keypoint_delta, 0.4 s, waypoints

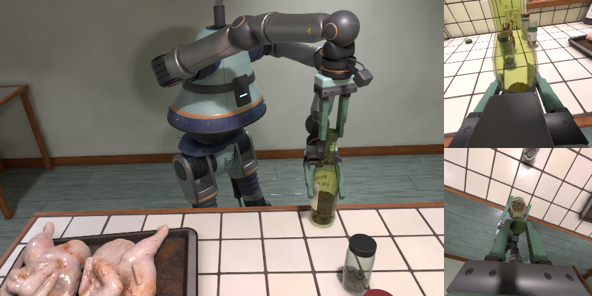R 228 368 693, 1 100 -1, -97 1 -23, 31. L 226 526 675, -10 38 -92, -99 0 11, 63. Camera 1539, -3 49 87, 100 6 0

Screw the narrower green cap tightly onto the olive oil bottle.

R500506499471500494531500509 L500500500510500499490500501
